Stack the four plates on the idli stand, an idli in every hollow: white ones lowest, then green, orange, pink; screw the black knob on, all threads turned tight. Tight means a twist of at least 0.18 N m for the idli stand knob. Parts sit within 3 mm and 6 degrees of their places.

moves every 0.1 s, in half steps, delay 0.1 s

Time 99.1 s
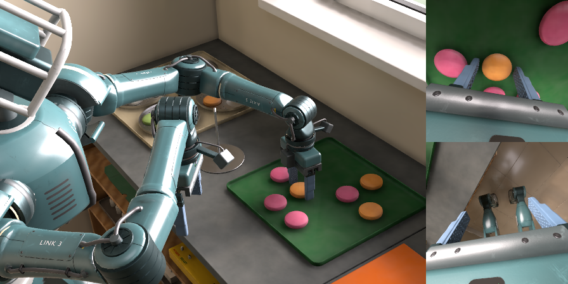C534 R469711506500600500480499402110e453671434 L528763583500600500540500408064e465700625

hold
hold
L500488500
L499466502
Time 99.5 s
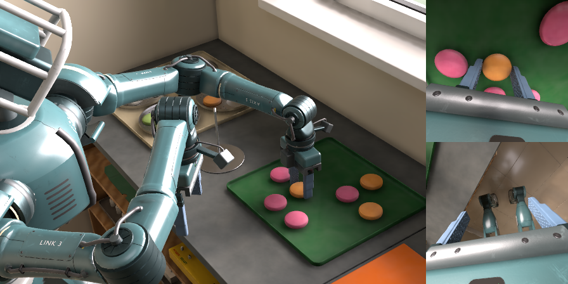C534 R469711506500600500480499402110e453671434 L528763583500600500540500408052e465700625

L494452513500496500500e494474515
L487454532500490500500
L483466555500480500500
L477482575500470500500
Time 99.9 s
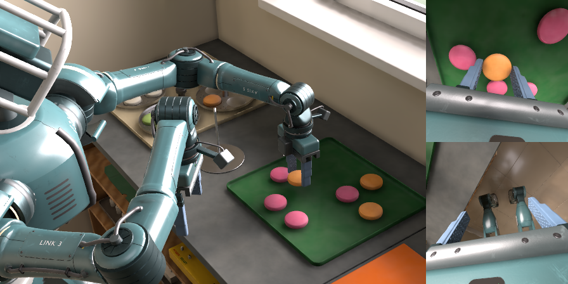C534 R469711506500600500480500402110e453671434 L526753588500600500545500411052e461695630

L472496586500466500500
L469500591500464500500
L469500591500464500500
L470500593500464500500
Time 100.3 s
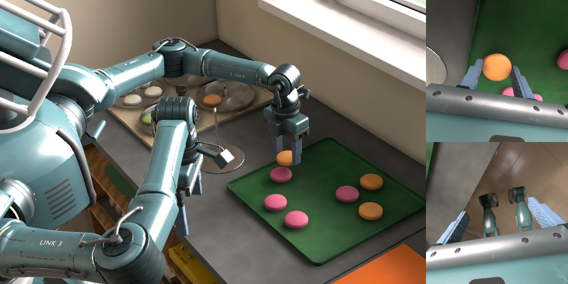C534 R469711506500600500480500402110e453671434 L520752607500600500567500426052e449693640

L470500593500464500500
L468500593500466500500
L470498593502466501500
L470498595502464501500
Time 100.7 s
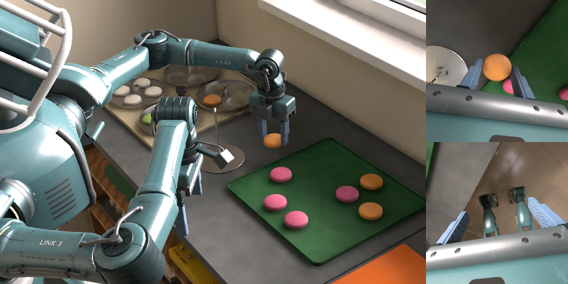C534 R469711506500600500480500402110e453671434 L513752628501600500584500446052e438690647

L468500593500464500500
L468498595500464500500
L469498591500464500500
L471500592500464500500
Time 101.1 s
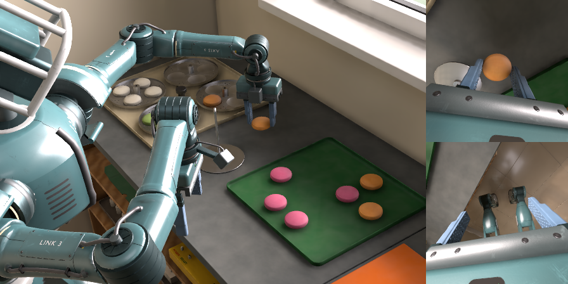C534 R469711506500600500480500402110e453671434 L507752646500600500595500468052e432688650

L470500593500464500500
L468500593500464500500
L470500587500466500500
L476500574502468501500
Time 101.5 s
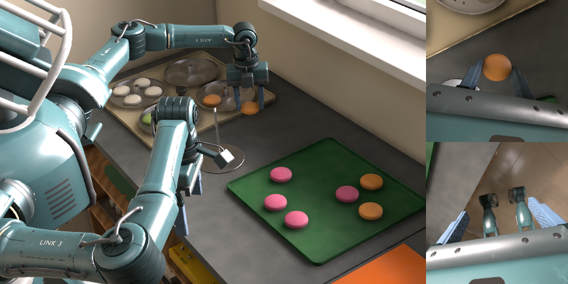C534 R469711506500600500480500402110e453671434 L500752669500600500600500500052e427686652

L476504574502468501500
L470508585500470500500
L471512583500472500500
L479510563500478500500
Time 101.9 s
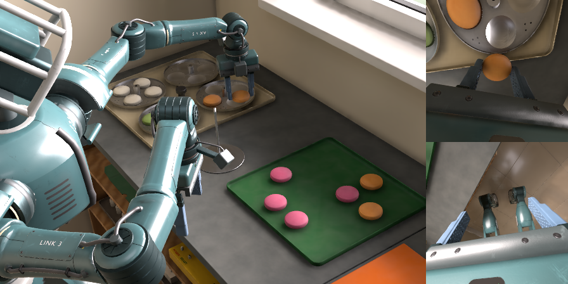C534 R469711506500600500480500402110e453671434 L494754687500600500597500523052e429688651

L487506538502486501500
L495502517
hold
hold
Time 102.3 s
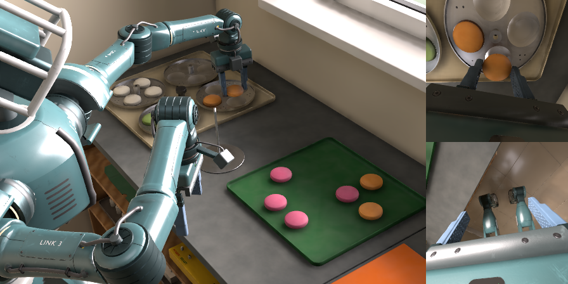C534 R469711506500600500480500402110e453671434 L492755695500600500595500532052e431689650

hold
L502522501
L504544501
L504542501
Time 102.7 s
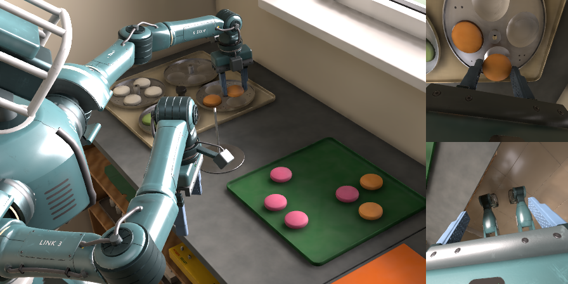C534 R469711506500600500480500402110e453671434 L492756695500600501595500532052e432690650

L502526501
L499510502
hold
hold
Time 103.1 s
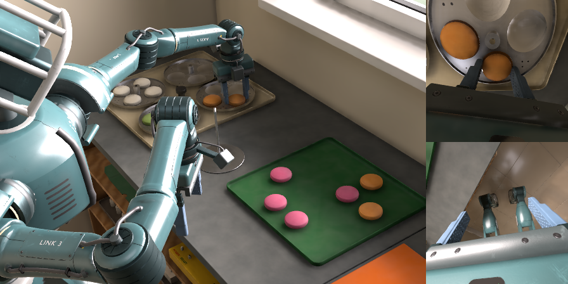C534 R469711506500600500480500402110e453671434 L492763695500600500595500532052e435692649

hold
L500500500498500499512
hold
hold
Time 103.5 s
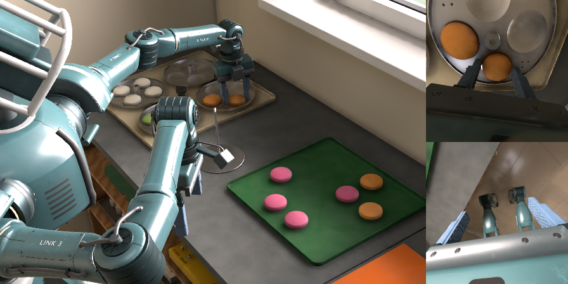C534 R469711506500600500480499402110e453671434 L492763695500600500595500532064e435692649

hold
L501488498
L503466497
L510454486502504499500
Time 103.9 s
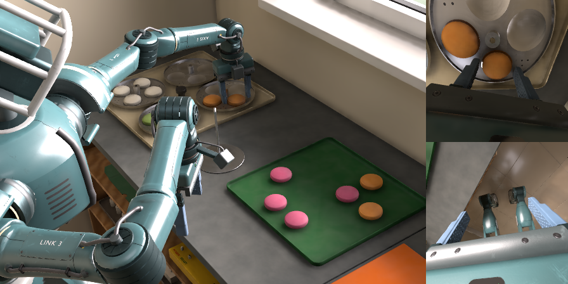C534 R469711506500600500480499402110e453671434 L492761694500600500595500531064e434692649

L521458470505512497500
L536470454505520497500
L549486435507530496500
L558498425509534496500
